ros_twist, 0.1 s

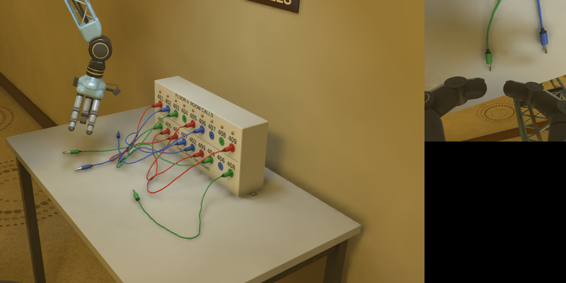R 479 152 139, -28 3 -96, -33 -94 7, 20, tips 0 -23 158, 30 125 157, 0 21 160, -30 122 160. Base. Camera 137 -1589 888, 40 81 -43, 90 -43 3

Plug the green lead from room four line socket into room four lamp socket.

twist: {linear: {x: -0.028, y: 0.027, z: -0.131}, angular: {x: -0.02, y: 0.00, z: 0.47}}
gripper: {position: 0.020}
thumb: {thumb_x: 0.000, thumb_y: 0.000, thumb_z: 0.000}
index: {index_x: 0.000, index_y: 0.000, index_z: 0.000}
middle: {middle_x: 0.000, middle_y: 0.000, middle_z: 0.000}
ring: {ring_x: 0.000, ring_y: 0.000, ring_z: 0.000}
cmd_vel: {linear: {x: 0.000, y: 0.000}, angular: {z: 0.00}}
